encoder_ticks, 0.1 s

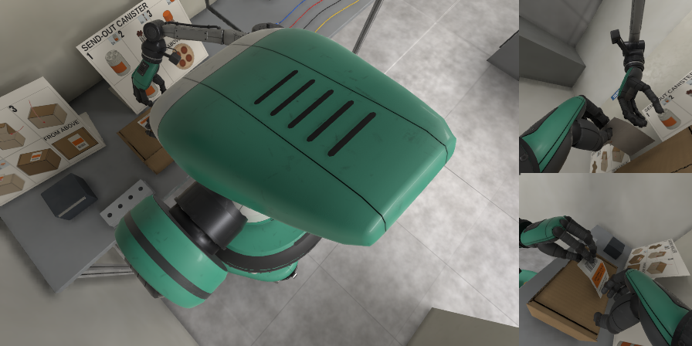R joints 65 24 -69 65 99 -71 -56, 513 -34 1055, -10 0 -99, 2 100 0, 36, tips 15 21 125, 21 73 126, 4 72 125, -13 73 122, -28 75 109. L joints -7 5 -44 93 59 62 -73, 438 31 1069, 94 23 -24, -25 0 -97, 0, tips 15 -42 123, 21 -52 125, 4 -54 125, -12 -50 120, -28 -50 110. Torso joints 446. Base. Camera -105 125 1846, 21 -25 -94, -72 -69 2
2791,2322,1259,2787,3175,1238,1413,36,15,21,125,21,73,126,4,72,125,-13,73,122,-28,75,109,1971,2110,1542,3105,2723,2759,1216,0,15,-42,123,21,-52,125,4,-54,125,-12,-50,120,-28,-50,110,446,0,0,2048

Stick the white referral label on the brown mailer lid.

2794,2276,1225,2775,3168,1281,1446,36,15,22,125,20,72,126,4,72,125,-13,73,121,-28,74,109,1972,2109,1534,3064,2710,2785,1247,0,16,-54,119,20,-42,121,4,-50,123,-12,-50,120,-28,-50,110,447,0,0,2048
